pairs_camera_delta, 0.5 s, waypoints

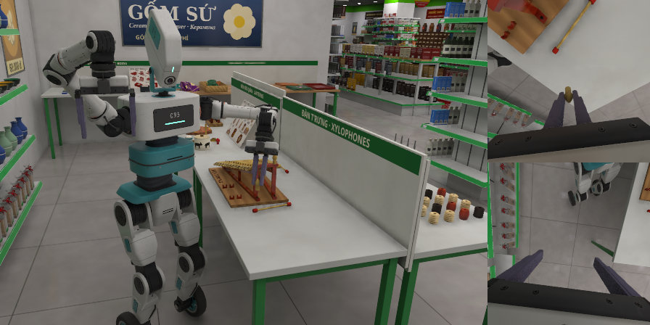R -400 -88 1171, -2 95 32, 97 -7 25, 128. L 56 80 1578, -13 99 -9, 96 10 -27, 20. Base. Camera 739, 2 -95 -31

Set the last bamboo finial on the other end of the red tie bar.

R: position x=+0 y=+0 z=+0 rotation rx=-0.1 ry=+0.0 rz=+0.0 | L: position x=+1 y=-103 z=+107 rotation rx=+0.5 ry=-1.8 rz=-0.3 grip=-20 | base forward=+0 left=+0 turn_left=+0.0
